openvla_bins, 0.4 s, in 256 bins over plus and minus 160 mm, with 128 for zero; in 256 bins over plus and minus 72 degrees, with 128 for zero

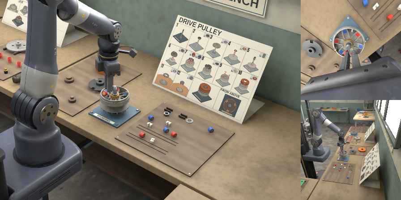R -149 -46 1689, -5 84 54, 40 51 -76, 10. Base. Camera 1000, 5 -84 -54

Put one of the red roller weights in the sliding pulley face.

127 127 131 122 144 131 46 128 128 128
